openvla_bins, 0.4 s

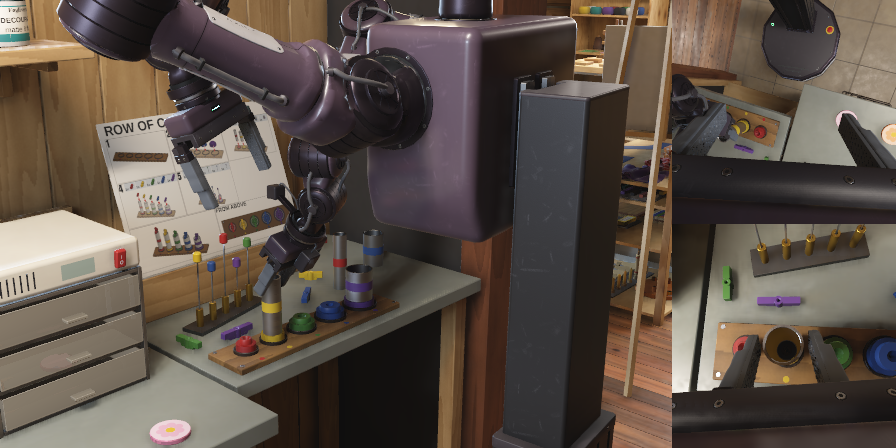R -113 104 1490, -44 70 56, 60 -24 76, 46. L -139 -61 1182, 38 87 32, -54 49 -69, 110. Base. Camera 654, -1 -96 -29

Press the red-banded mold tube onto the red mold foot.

129 116 125 128 127 126 107 128 128 128 128 128 128 255 128 128 128
